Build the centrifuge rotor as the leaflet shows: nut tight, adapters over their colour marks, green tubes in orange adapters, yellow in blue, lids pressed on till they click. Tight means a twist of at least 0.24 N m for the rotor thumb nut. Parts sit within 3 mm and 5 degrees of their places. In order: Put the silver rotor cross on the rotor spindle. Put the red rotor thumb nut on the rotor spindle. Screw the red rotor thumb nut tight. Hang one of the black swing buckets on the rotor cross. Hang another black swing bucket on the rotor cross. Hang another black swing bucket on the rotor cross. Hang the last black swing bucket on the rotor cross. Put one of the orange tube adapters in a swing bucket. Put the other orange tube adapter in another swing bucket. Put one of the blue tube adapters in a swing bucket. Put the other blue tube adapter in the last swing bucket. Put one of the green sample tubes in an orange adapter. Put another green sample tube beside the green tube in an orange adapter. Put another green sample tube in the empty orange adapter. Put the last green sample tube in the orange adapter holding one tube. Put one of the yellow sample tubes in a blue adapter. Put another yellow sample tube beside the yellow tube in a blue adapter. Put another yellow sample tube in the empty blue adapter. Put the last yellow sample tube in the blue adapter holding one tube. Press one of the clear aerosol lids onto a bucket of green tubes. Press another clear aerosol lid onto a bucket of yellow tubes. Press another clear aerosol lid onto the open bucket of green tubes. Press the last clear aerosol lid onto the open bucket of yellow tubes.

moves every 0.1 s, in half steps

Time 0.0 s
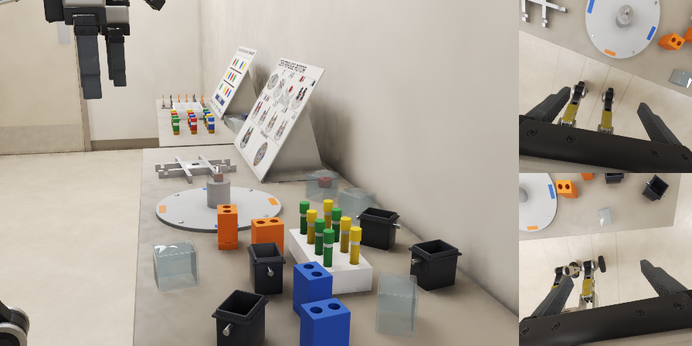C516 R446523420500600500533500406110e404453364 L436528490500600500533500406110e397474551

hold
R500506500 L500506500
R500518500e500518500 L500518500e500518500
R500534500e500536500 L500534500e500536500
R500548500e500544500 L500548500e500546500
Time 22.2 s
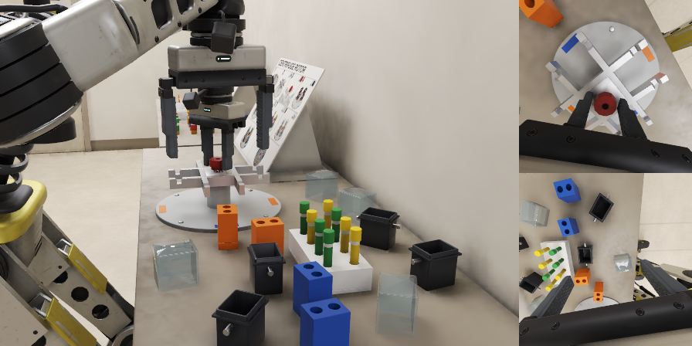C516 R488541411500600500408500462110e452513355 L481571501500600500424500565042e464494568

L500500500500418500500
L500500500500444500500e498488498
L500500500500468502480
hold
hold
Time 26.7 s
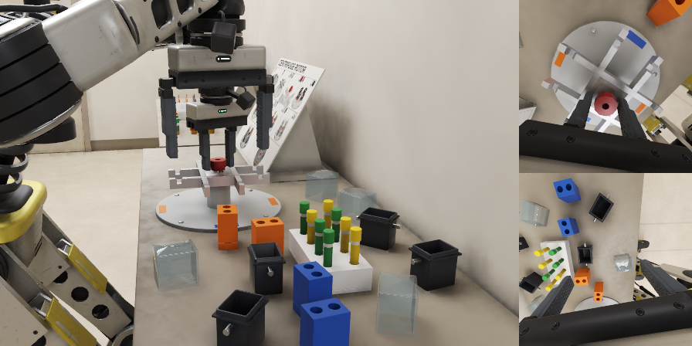C516 R488541411500600500408500462110e452513355 L481571501500600500419500442042e464504570

L500500500500404500500
L500500500500398500500
L500500500500398500500
L500500500500398500500e500492498
L500500500500398500500
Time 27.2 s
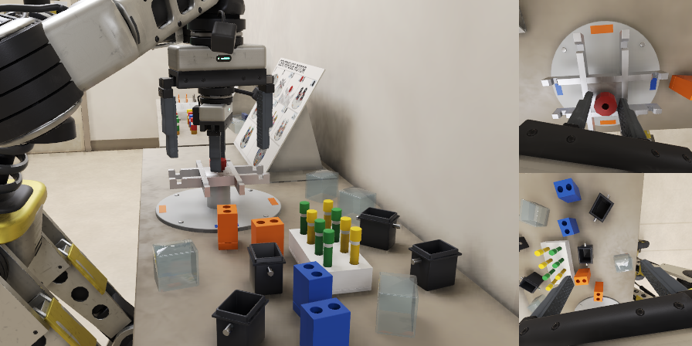C516 R488541411500600500408500462110e452513355 L481571501500600500500500400042e464503570

L500500500500398500500
L500500500500398500500
L500500500500398500500e500492498
L500500500500398500500
L500500500500396500500
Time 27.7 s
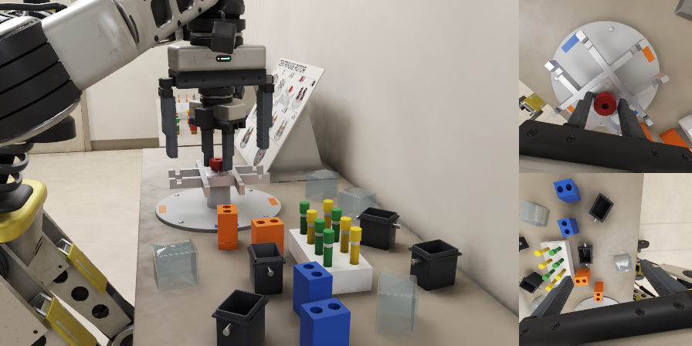C516 R488541411500600500408500462110e452513355 L481571501500600500582500443042e464501569

L500500500500396500500
L500500500500398500500e498490502
L500500500500398500500
L500498500500398500500
L500500500500398500500
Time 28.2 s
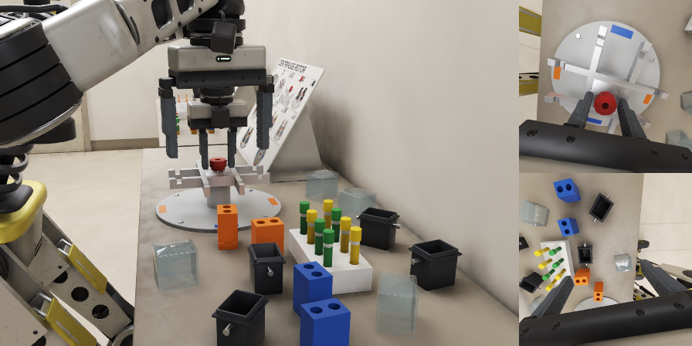C516 R488541411500600500408500462110e452513355 L481571501500600500594500535042e464500569

L500500500500398500500
L500500500500398500500e498486500
L500500500500398500500
L500500500500398500500
L500500500500398500500
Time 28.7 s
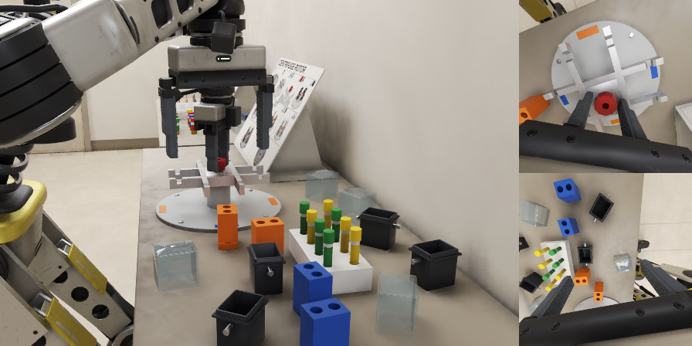C516 R488541411500600500408500462110e452513355 L481571501500600500534500594042e464498569

L500500500500398500500
L500500500500398500500
L500500500502398500500
L500500500502398500500e501486494
L500500500500398500500
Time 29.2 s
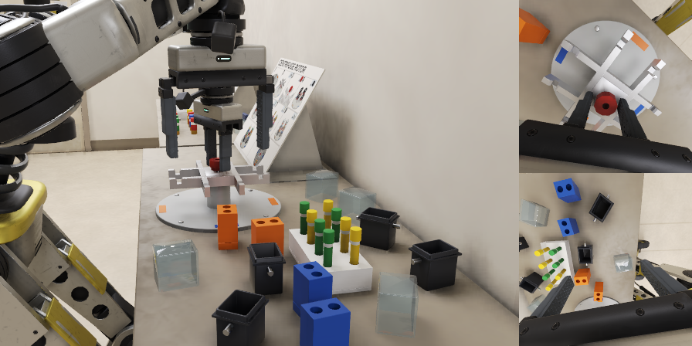C516 R488541411500600500408500462110e452513355 L481571501500600500435500576042e464496568

L500500500500400500500
L500500500500422500500
L500500500500450500480
L500500500500476500500
L500500500500492500500
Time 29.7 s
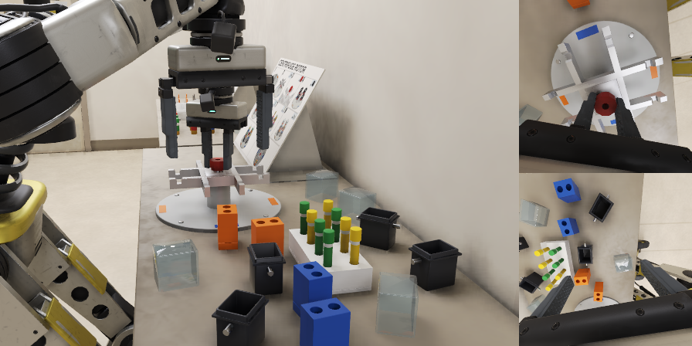C516 R488541411500600500408500462110e452513355 L481571501500600500406500534031e464494568

hold
L500500500500504500500
L500500500500536500500
L500500500500578500500e500502500
L500500500500600500500
